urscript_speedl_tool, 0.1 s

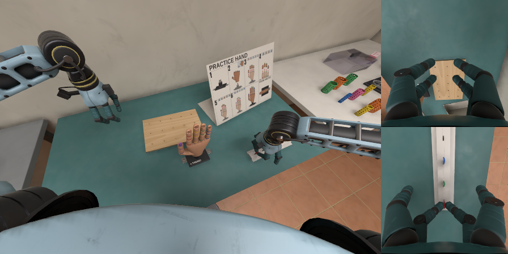R 311 516 223, 21 97 9, 37 1 -93, 112, tips 19 -66 131, 19 66 131, -19 8 131, -19 -8 131. L -286 364 297, 0 100 0, -21 0 98, 33, tips 19 24 131, 19 -25 131, -19 -24 131, -19 24 131. Base. Camera 563, 0 83 55, 100 0 0

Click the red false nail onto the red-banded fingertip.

speedl(in_tool([0.000, 0.000, 0.000, 0.00, 0.00, 0.00]), a=5) # right
rq_move(0) # right
set_thumb([0.000, 0.000, 0.000]) # right
set_index([0.000, 0.000, 0.000]) # right
set_middle([0.000, 0.000, 0.000]) # right
set_ring([0.000, 0.000, 0.000]) # right
speedl(in_tool([0.000, 0.000, 0.000, 0.00, 0.00, 0.00]), a=5) # left
rq_move(181) # left
set_thumb([0.000, 0.000, 0.000]) # left
set_index([0.000, 0.000, 0.000]) # left
set_middle([0.000, 0.000, 0.000]) # left
set_ring([0.000, 0.000, 0.000]) # left
set_base([0.000, 0.000, 0.00])
